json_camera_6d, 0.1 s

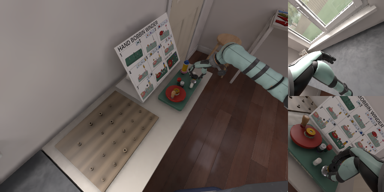R 274 -104 762, -1 61 80, -86 -42 30, 27, tips 13 19 105, 20 59 105, 5 59 105. L -120 418 46, -3 61 79, 100 -5 7, 81, tips 13 10 103, 18 -89 104, 3 -90 105. Base. Camera 612, 3 -61 -79
{"right": {"position": [0.274, -0.104, 0.762], "rotation": [-0.516, 0.678, -0.523, -0.856, -0.417, 0.305], "gripper": 0.027, "thumb": [0.013, 0.019, 0.105], "index": [0.020, 0.059, 0.105], "middle": [0.005, 0.059, 0.105]}, "left": {"position": [-0.120, 0.418, 0.046], "rotation": [-0.079, -0.793, 0.604, 0.997, -0.047, 0.068], "gripper": 0.081, "thumb": [0.013, 0.010, 0.103], "index": [0.018, -0.089, 0.104], "middle": [0.003, -0.090, 0.105]}, "base": [0.000, 0.000, 0.000]}

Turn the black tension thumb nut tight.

{"right": {"position": [0.273, -0.105, 0.762], "rotation": [-0.123, 0.786, -0.606, -0.992, -0.112, 0.055], "gripper": 0.027, "thumb": [0.012, 0.019, 0.105], "index": [0.020, 0.059, 0.105], "middle": [0.005, 0.059, 0.105]}, "left": {"position": [-0.120, 0.418, 0.046], "rotation": [-0.079, -0.793, 0.604, 0.997, -0.047, 0.068], "gripper": 0.081, "thumb": [0.013, 0.010, 0.103], "index": [0.018, -0.089, 0.104], "middle": [0.003, -0.090, 0.105]}, "base": [0.000, 0.000, 0.000]}
